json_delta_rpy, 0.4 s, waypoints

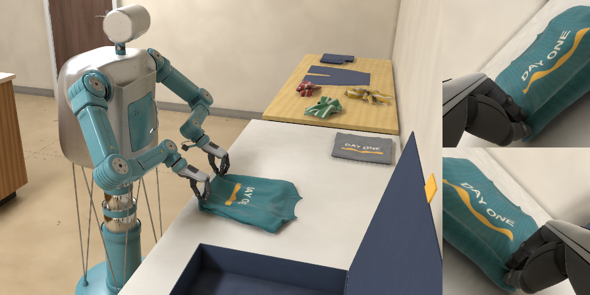R 418 -107 44, 18 0 -98, 98 0 18, 0, tips 12 37 125, 21 50 125, 4 52 126. L 418 111 44, 18 0 -98, -98 0 -18, 0, tips 15 -35 125, 22 -49 125, 3 -49 127. Base. Camera 940 -1561 890, -28 88 -39, 95 30 1

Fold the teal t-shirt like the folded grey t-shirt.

{"right": {"position": {"x": -17.8, "y": 0.2, "z": -15.5}, "thumb": {"thumb_x": 6.1, "thumb_y": 30.4, "thumb_z": -13.6}, "index": {"index_x": -2.0, "index_y": -19.2, "index_z": -9.6}, "middle": {"middle_x": 1.3, "middle_y": -11.1, "middle_z": -6.0}}, "left": {"position": {"x": -17.4, "y": 0.1, "z": -14.8}, "thumb": {"thumb_x": 3.4, "thumb_y": -32.5, "thumb_z": -14.2}, "index": {"index_x": -3.9, "index_y": 18.4, "index_z": -8.9}, "middle": {"middle_x": 1.6, "middle_y": 12.0, "middle_z": -6.8}}}
